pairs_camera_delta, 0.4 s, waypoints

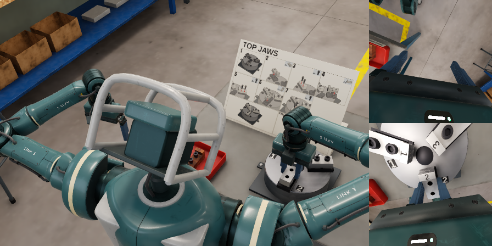R 315 144 1188, 10 72 69, 81 34 -47, 32. L -244 31 1316, 9 73 68, -92 -21 34, 110. Base. Camera 1054, -9 -72 -68

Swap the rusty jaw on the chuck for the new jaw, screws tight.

R: position x=+0 y=+7 z=+6 rotation rx=+0.0 ry=-0.2 rz=-0.4 grip=-32 | L: position x=+0 y=+0 z=+0 rotation rx=+0.3 ry=+0.0 rz=-0.1 | base forward=+0 left=+0 turn_left=+0.0
